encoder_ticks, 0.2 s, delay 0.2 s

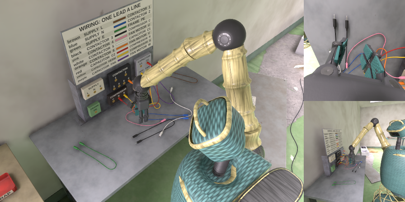R joints 157 4 24 120 -17 -40 -40, 598 -47 103, 1 4 -100, 96 -27 0, 48. Torso joints 457. Base. Camera -189 483 1193, 55 -42 -72, -61 -79 0
3831,2098,2319,3412,1849,1594,1589,48,457,0,0,2048

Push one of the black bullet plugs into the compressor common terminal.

3798,2082,2372,3426,1814,1620,1535,48,458,0,0,2048
